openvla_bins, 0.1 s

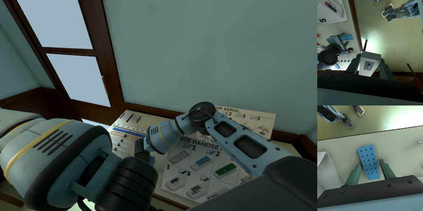R -75 371 609, 1 82 57, -98 -11 18, 54. L -94 274 298, -25 70 67, -56 46 -69, 51. Base. Camera 668, 0 -83 -56

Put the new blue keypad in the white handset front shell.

128 128 128 128 128 128 126 128 128 128 128 128 128 96 128 128 128
